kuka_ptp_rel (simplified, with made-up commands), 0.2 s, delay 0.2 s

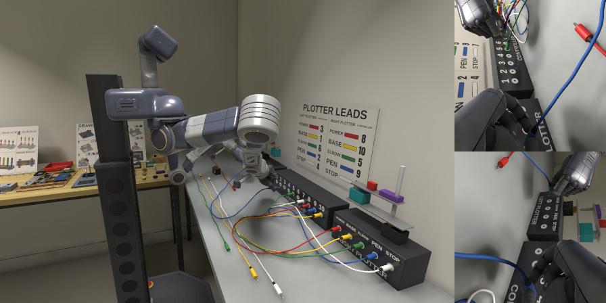R joints 48 101 -126 114 -2 -20 48, 496 -119 72, 66 -10 -75, 18 98 3, 1, tips 18 35 106, 18 57 108, 6 45 63, -10 43 56, -22 41 51. L joints 29 13 -26 113 35 -81 -85, 500 154 71, 63 15 -76, -21 98 2, 1, tips 18 -34 106, 19 -57 108, 7 -45 62, -10 -43 56, -22 -42 50. Torso joints 526. Base. Camera 41 -918 486, 28 92 -27, 95 -30 -1

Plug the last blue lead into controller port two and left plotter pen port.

R: PTP_REL {A1 -3.01, A2 -0.43, A3 0.02, A4 -2.88, A5 0.64, A6 3.20, A7 -0.32}
R: GRIP(0.0)
L: PTP_REL {A1 0.38, A2 1.57, A3 0.49, A4 -2.67, A5 5.04, A6 -1.28, A7 -3.63}
L: GRIP(0.0)
